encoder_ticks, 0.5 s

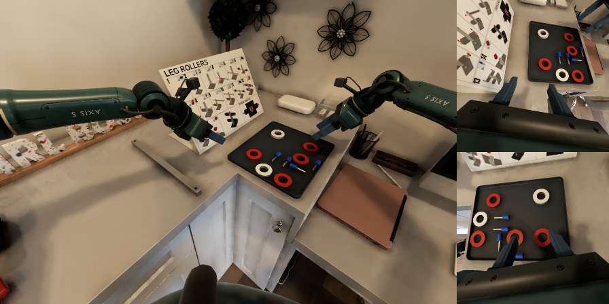R joints 90 60 -92 69 -64 64 -50, 592 -371 99, 35 45 -82, 79 -61 0, 62. L joints 100 28 -104 91 -87 37 8, 566 -20 131, 38 -59 -71, -84 -55 0, 62. Torso joints 418. Base. Head -7 40. Camera 113 -10 442, 76 -9 -64, -12 -99 0
3072,2735,1003,2832,1325,2779,1475,62,3185,2363,870,3089,1056,2465,2144,62,418,0,0,2048,1970,2504

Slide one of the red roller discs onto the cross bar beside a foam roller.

3036,2712,1004,2784,1337,2758,1438,62,3097,2109,859,2826,1038,2422,2141,62,419,0,0,2048,1969,2503
